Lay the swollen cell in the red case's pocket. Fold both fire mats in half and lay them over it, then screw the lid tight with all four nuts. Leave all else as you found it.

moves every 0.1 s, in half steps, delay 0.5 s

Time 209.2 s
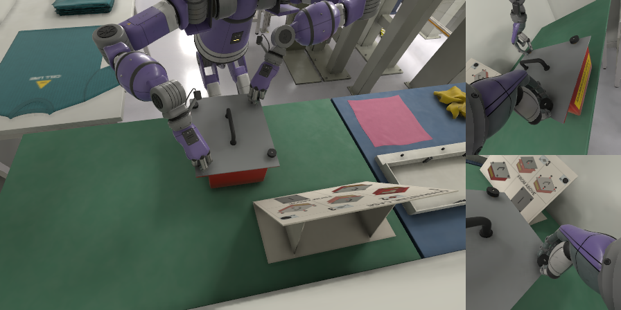C557 R479651341500600500555500416017t504531623i524560624m504566625r490542557e413602414 L527651411500600499554501584018t514471624i523436626m506441625r489457555e610583454

R499498498501516502500
R499498498501524502500t523542477i495480491m498479489
R502498499500526500500i495478490m505488494
R503498500500522500500
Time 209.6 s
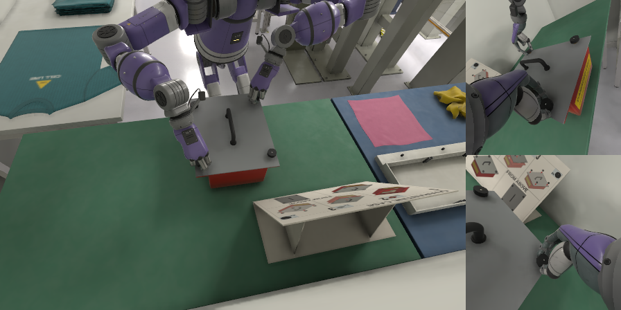C557 R479651340500600500546500411018t506531623i525562625m511566624r490543556e413602413 L526651410500600499554501584018t514472624i522436626m507441625r489457555e610583454

R507498502500514500500e508492491
R508498501501512502500t521540478i492475489m500486493
R508498501501512502500
R506500501500512500500i495476490
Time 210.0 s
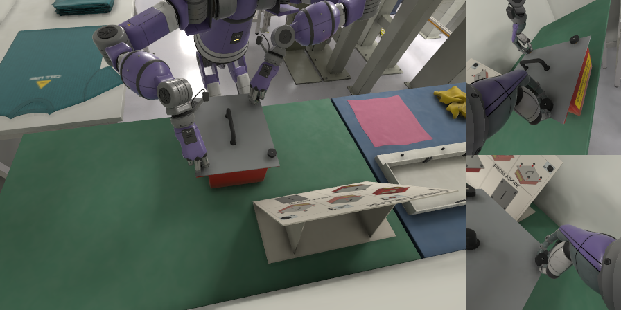C557 R478651340500600500534500406015t508532623i525563625m504560623r490543556e413603413 L526651410500600499554501584018t513472624i521436626m507441625r489457555e610583454

R504500502500512500500t523541477i499477491m501487493
R511500504500512500500i500476490m500492496
R518500504501510502500t517540477i495472487m500496498
R517500502503510500500
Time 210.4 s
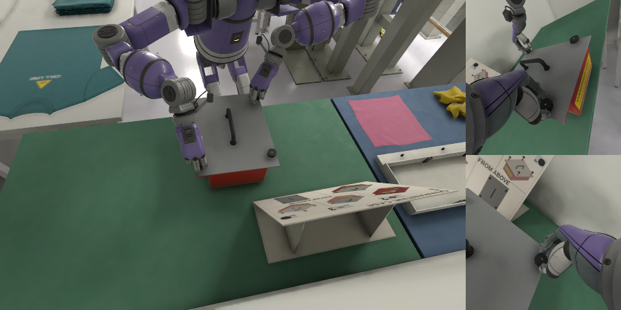C557 R478651340500600500524500403016t507532623i521565625m504560623r490543556e414602412 L526651410500600499554501584018t513472624i521436626m507441625r489457555e610583454

R515500503502510499500i498473488m501496498
R515500503502510499500
R517500502502514499500i500475490m500496499
R517498502502522499500i503477491
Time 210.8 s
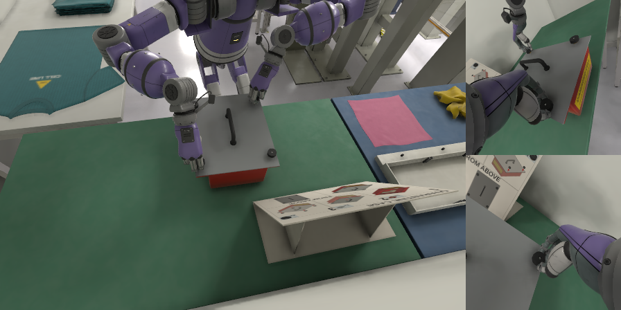C557 R476651340499600499516499401012t512533623i523565625m505555620r490543556e414602412 L526651410500600499554501584018t513472624i521437626m507441625r489457555e610583454

R517498502500524500500
R517500502500518500500i501475490
R517500502502514499500t509537481i500479492m500492496
R517498502502512499500
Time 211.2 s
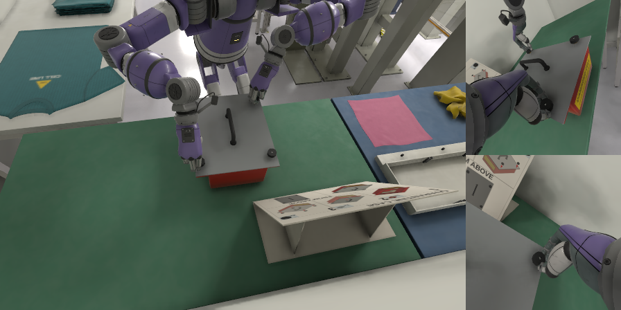C557 R476651340499600500507500400012t511533623i517564625m505555621r490543556e415602411 L526651410500600499554501584018t513472624i521437626m507441625r489457555e610583454

R517498502502510499500
R517498502502508499500t514539480i496474490m500490495
R517498502502512499500
R516500501502520499500
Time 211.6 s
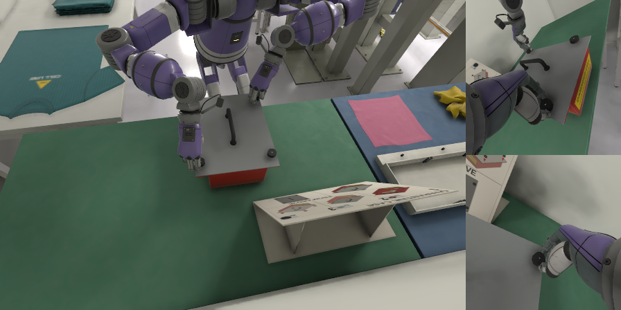C557 R476651340499600500493499400009t509535622i522564625m505554621r490543556e417603409 L526651410500600499554501584018t513472624i521437626m507441625r489457555e610583454

R518500501500520500500t516537480i497473489m499488494
Rt514538479i497474490
R517500502502502499500
hold
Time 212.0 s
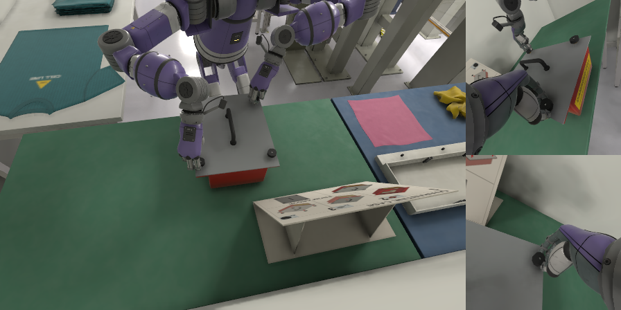C557 R476651340499600500483499401006t507538622i523564625m506553621r490543556e418603408 L526651410500600499554501584018t513472624i521437626m507441625r489457555e610583454

hold
R503500500500500500500
hold
Ri497474489
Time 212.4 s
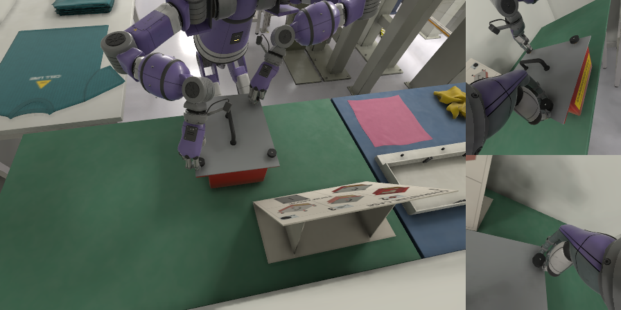C557 R477651340499600499474498404003t503539621i522563626m504552621r490543556e420604407 L526651410500600499554501584018t513472624i521436626m507441625r489457555e610583454

hold
R503500500500500500500
hold
hold
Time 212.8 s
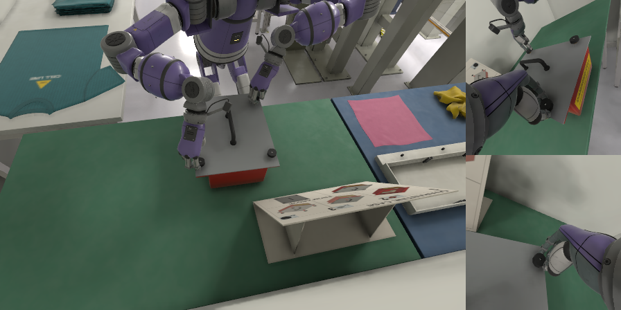C557 R477651340500600498473498404002t503540621i523563626m504552621r490543556e420604407 L526651410500600499554501584018t513472624i521436626m507441625r489457555e610583454

Rt515535479
Rt515535480i493478491m501491495 Lt498472490i500519493m499510496
R513500500504496499500t513521490i494485495m501499499r500499503 Lt498491498i500506499m500503499
R517500502506494501500t511494501i497500499m501515504r500499505 Lt500501500i499499500m500499500
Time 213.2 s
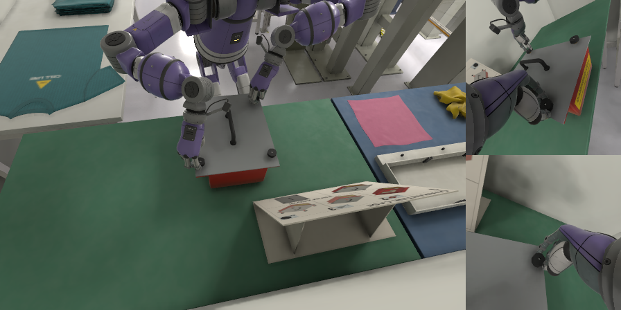C557 R476651340500600497472497404000t505540621i527561625m504551621r490543556e420604407 L526651410500600499554501584018t513472624i521436626m507441625r489457555e610583454

R517500502t508478503i498512500m500522505r500499505 Lt499501500i498499500m501499500
Rt509476502i499513499m501524504r500499506 Lt499501500i499499500m501498500
Rt512478502i499513499r500499505 Lt499502500i499498500m500497500
R503500500503500500500t507491501i499506500m501505500r500499504 Lt499505499i500495499m500491500r500501502
Rt502500501i500500501m501500500 Lt500509500i501488499m500484500r501502506
Lt501506500i502490499r501503507
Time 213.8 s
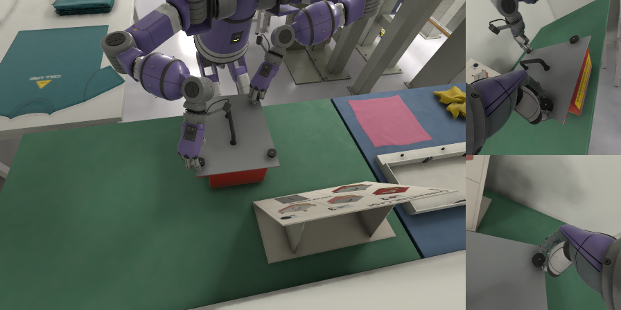C557 R477651340499600499473499404016t505534622i525565625m505564624r490541560e420604407 L527651410500600499555501584022t514474624i521434626m506440625r489457555e610583454

Rt499504500i500498500m500499500 Li502497500m500494500r500502506
Rm500499500 Lt501500500r500500504
Lm499501500r500500503
L500498500
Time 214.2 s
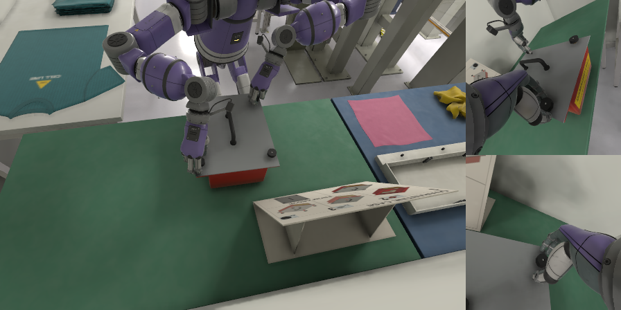C557 R479651340500600500474500403049t516514624i524578625m506577626r490540566e421604406 L527651411500600499555501584031t513478624i521430626m507433625r489458557e610583454

R500496500 L500494500m500501500
R500488500 L500488500
R500478500 L500478500
R499466498 L500466500
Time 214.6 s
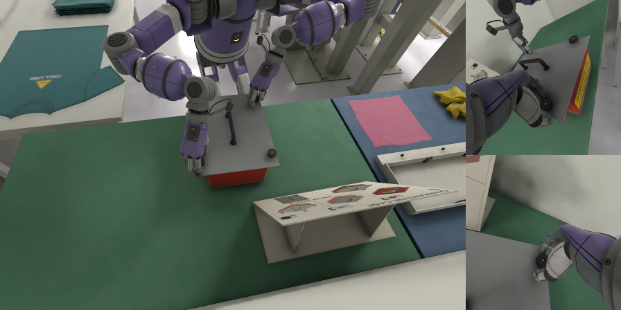C557 R479651340500600500474500403043t515518624i524575625m506576626r490540566e421604406 L527651411500600499555501584043t515482624i523424625m507424625r490460564e610583454

R496452498500496500500 L503452500500498500500
R491440495500492500500 L508440504500496500500
R480436490500484500500 L519436508500490500500e512452531
R469438486500476500500 L531438514500482500500
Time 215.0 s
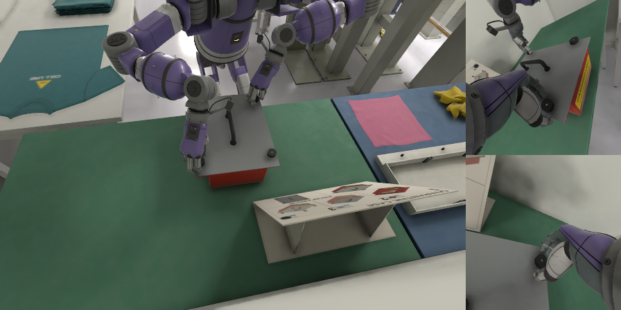C557 R478649340499600500474500403043t515518624i524575625m506576626r490540566e421604406 L527649411500600499555501584043t515482624i523424625m506425625r490460566e610582454

R453444478500464500500 L546444520500474500500
R444452473499454498500 L556452527500470500500
R434462467500448497500 L566462530502464499500
R431470467500446500500 L569470530502462499500
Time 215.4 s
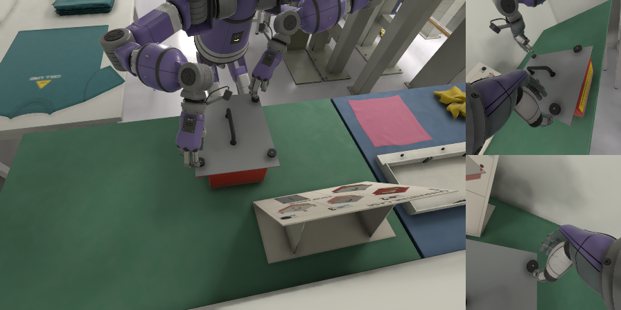C557 R476637339500600500480500402043t515518624i524575625m506576626r490540566e420600407 L529637411500600499552501585042t515482624i523424625m507425625r490460566e611574459

R440476471500452500500 L561476526502466499500e523482556
R450482475499460498500 L549482520502474499500
R467486483497472500500 L534486514500482500500
R477492490498482501500 L523492510500488500500
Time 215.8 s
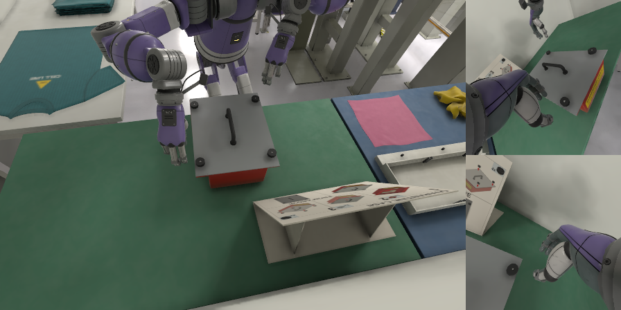C557 R465627334500600500511500401043t515518624i524575625m506576626r490540566e413597412 L540627417500600499532501595042t515482624i523424625m507425625r490460566e617568470

R489496496500490500500
hold
hold
hold
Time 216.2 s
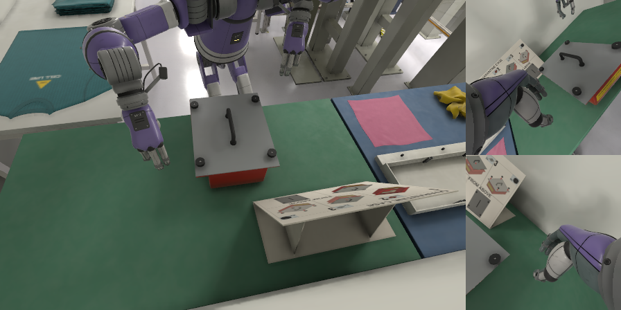C557 R455623329501600500537500407043t515518624i524575625m506576626r490540566e412597414 L550623421500600499514501599042t515482624i523424625m507425625r490460566e621566479

hold
hold
R500500500
hold
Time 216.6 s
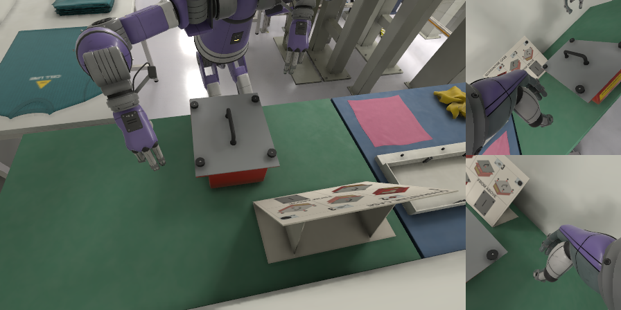C557 R453622328501600500543500410043t515518624i524575625m506576626r490540566e412596414 L552622422500600499511501599042t515482624i523424625m507425625r490460566e622566481

hold
hold
hold
hold
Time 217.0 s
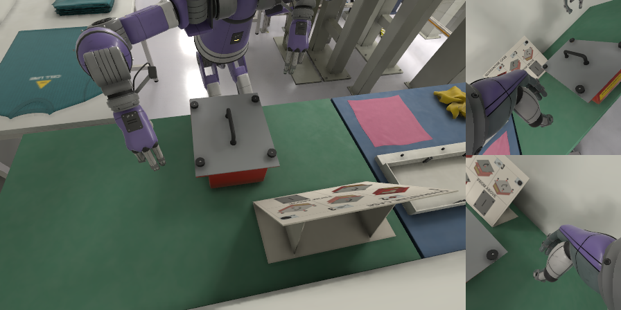C557 R453623328501600500543500410043t515518624i524575625m506576626r490540566e412596414 L552622422500600499511501599042t515482624i523424625m507425625r490460566e622566481

hold
hold
hold
